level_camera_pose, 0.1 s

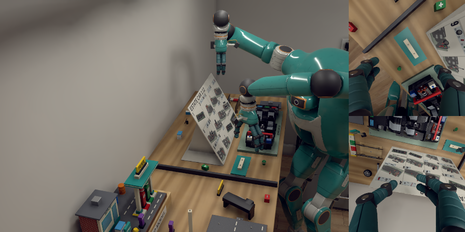R 185 558 1547, 0 100 1, -8 1 -100, 40, tips 0 -29 145, 12 28 147, -12 28 147. L 258 760 1227, 2 100 -3, -52 3 85, 118, tips 0 68 146, 12 -66 147, -12 -67 147. Base. Camera 1688, -3 46 89, 100 6 0
R546640637500600501492501400040t500500500i500500500m500500500 L565690557502600497448503585118t500500500i500500500m500500500 B500500500

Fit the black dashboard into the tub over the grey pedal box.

R546639637500600501492501400040 L560690542501600497443503582118m500501500
